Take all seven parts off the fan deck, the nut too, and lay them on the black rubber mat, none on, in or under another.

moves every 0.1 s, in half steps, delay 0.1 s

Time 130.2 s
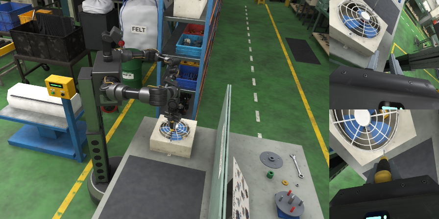C537 R524780572500600500595500468029e498684524 L515773673470554421410457505030e481727759

R502510498500374500500e502494504
R502510500500374500500e502506500
R502510500500382500500e502506500
R502510498502422500500
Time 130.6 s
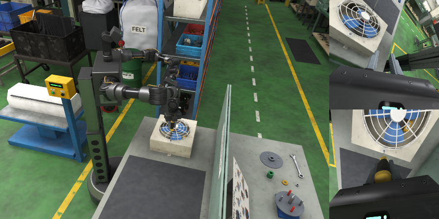C537 R524780573500600499582500558029e499683525 L515773673470554421410457505030e481727759

R502510498502466500500
hold
R500510500
hold
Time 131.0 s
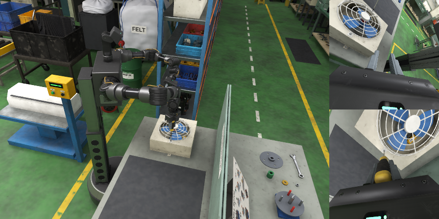C537 R524780572500600500573500569029e498683525 L515773673470554421410457505030e481727759

R500504500
R500496500
R500490500500524500500
R500490500500570500500
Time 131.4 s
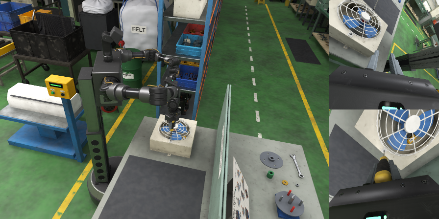C537 R524780572500600500573500568029e498682524 L515773673470554421410457505030e481727759

R498494500500606500500
R498500500500622500500e499508492
R500500500500622498500
R500500498500624500500
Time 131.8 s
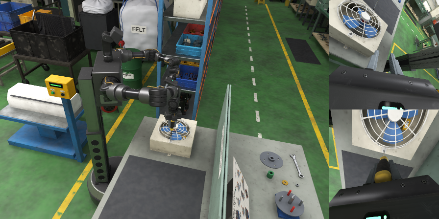C537 R524779572500600500600500503029e498684523 L515773673470554421410457505030e481727759

R498500500500624500500e500506498
R498500502500624500500
R498500502500622500500
R498500502500624500500
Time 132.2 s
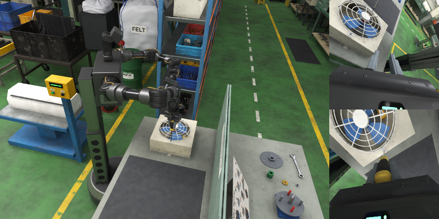C537 R524779572500600500568500427029e498686522 L515773673470554421410457505030e481727759

R500500500500624500500e500508498
R500500500500624500500
R500498500500624500500
R498500502500624500500
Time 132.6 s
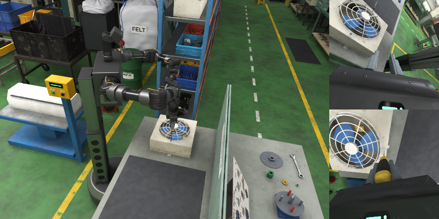C537 R524779572500600500489500401029e498688522 L515773673470554421410457505030e481727759

R500500502500622500500e501490506
R500500500500624500500e501482508
R500498500500624500500
R500500502500624502500
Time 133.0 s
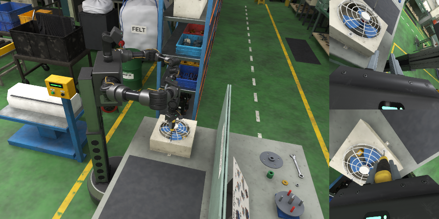C537 R524779572500600500418500443029e498687522 L515773673470554421410457505030e481727759

R500500500500622502500e502508500
R502500500500624500500
R500500500500622500500e498490500
R500500500500622500500e500488504
